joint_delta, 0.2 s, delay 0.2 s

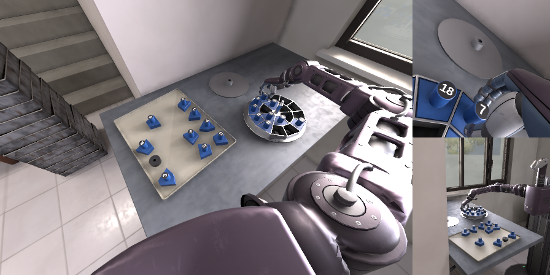R joints 68 76 -78 72 97 -44 -14, 518 -477 56, 0 2 -100, 100 10 0, 30, tips 13 18 105, 20 61 106, 5 61 105, -9 34 54, -18 33 49. Torso joints 623. Base. Head -20 57. Camera 116 -27 511, 51 -18 -84, -34 -94 0

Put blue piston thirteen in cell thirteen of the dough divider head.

R532545526616492438506501t500500500i500500500m500501500r500499501l500500501 B500500500
